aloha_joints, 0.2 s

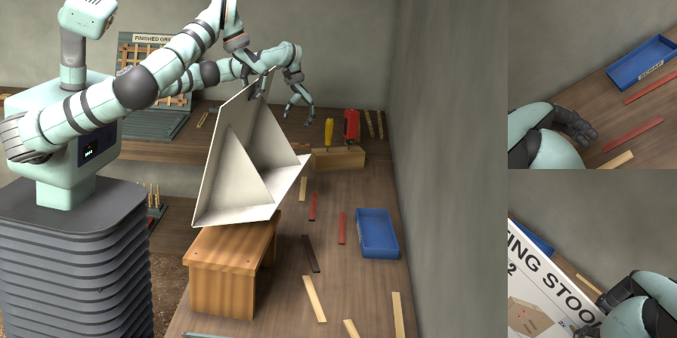R joints 122 25 -59 65 129 -130 112, 504 58 479, -18 1 -98, 98 0 -18, 0, tips 13 33 104, 18 42 105, 3 43 105. L joints 53 81 -23 78 120 -109 68, 520 468 282, -26 -32 -91, -88 -30 36, 55, tips 13 -5 105, 17 -73 106, 3 -73 105. Torso joints 241. Base. Camera 942 -1227 893, -29 87 -41, 95 32 2
[0.923, 1.405, -0.398, 1.358, 2.095, -1.900, 1.181, 0.68, 0.013, -0.005, 0.105, 0.017, -0.073, 0.106, 0.003, -0.073, 0.105, 2.126, 0.443, -1.033, 1.133, 2.257, -2.275, 1.958, 0.00, 0.013, 0.033, 0.104, 0.018, 0.042, 0.105, 0.003, 0.043, 0.105, 0.241, 0.000, 0.000, 0.000]

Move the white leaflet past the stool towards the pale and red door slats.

[0.917, 1.405, -0.394, 1.349, 2.095, -1.896, 1.169, 0.68, 0.013, -0.005, 0.105, 0.018, -0.073, 0.105, 0.003, -0.073, 0.105, 2.132, 0.428, -1.035, 1.114, 2.254, -2.276, 1.955, 0.00, 0.018, 0.067, 0.082, 0.015, 0.017, 0.090, 0.005, 0.030, 0.097, 0.241, 0.000, 0.004, 0.004]
